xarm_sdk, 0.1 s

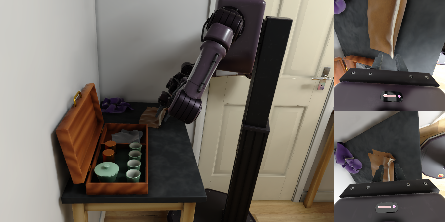R 349 -134 62, 41 7 -91, -89 -16 -42, 31. L 322 65 58, 39 7 -92, -88 -24 -40, 36. Base. Camera -9 1132 600, 25 -87 -41, -95 -30 6
right.set_servo_cartesian([348.6, -134.0, 62.0, -155.3, 0.0, -79.8])
right.set_gripper_position(238)
left.set_servo_cartesian([322.4, 65.1, 58.3, -156.5, -1.8, -75.5])
left.set_gripper_position(276)
base.move(0.0, 0.0, 0.0)

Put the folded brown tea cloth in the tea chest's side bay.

right.set_servo_cartesian([348.3, -137.5, 68.7, -156.4, 0.2, -79.9])
left.set_servo_cartesian([329.1, 58.9, 62.9, -159.1, -4.9, -67.9])
left.set_gripper_position(307)
base.move(0.1, 0.0, 0.0)
